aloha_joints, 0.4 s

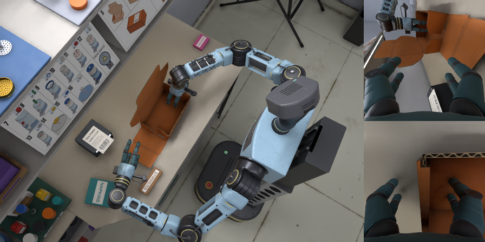R joints 65 21 -69 87 63 -100 -31, 493 -67 19, 3 -4 -100, -1 100 -4, 97, tips 18 -58 131, 19 55 132, -19 58 131, -19 -58 131. L joints 21 55 -11 80 127 -79 -81, 511 288 117, 25 -93 -28, -6 27 -96, 90, tips 18 53 131, 19 -53 131, -19 -53 131, -19 53 131. Torso joints 679. Base. Camera 225 529 1491, 12 -31 -94, -88 -48 5
[0.360, 0.952, -0.191, 1.388, 2.223, -1.385, -1.421, 0.80, 0.018, 0.053, 0.131, 0.019, -0.053, 0.131, -0.019, -0.053, 0.131, -0.019, 0.053, 0.131, 1.130, 0.362, -1.211, 1.524, 1.098, -1.749, -0.539, 0.87, 0.018, -0.058, 0.131, 0.019, 0.055, 0.132, -0.019, 0.058, 0.131, -0.019, -0.058, 0.131, 0.679, 0.000, 0.000, 0.000]

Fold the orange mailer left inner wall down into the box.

[0.390, 0.943, -0.175, 1.260, 2.241, -1.476, -1.480, 0.80, 0.019, 0.052, 0.131, 0.019, -0.053, 0.131, -0.019, -0.053, 0.131, -0.019, 0.053, 0.131, 1.132, 0.340, -1.242, 1.505, 1.067, -1.755, -0.524, 0.92, 0.018, -0.058, 0.131, 0.019, 0.062, 0.131, -0.019, 0.058, 0.131, -0.019, -0.058, 0.131, 0.678, 0.000, 0.000, -0.001]
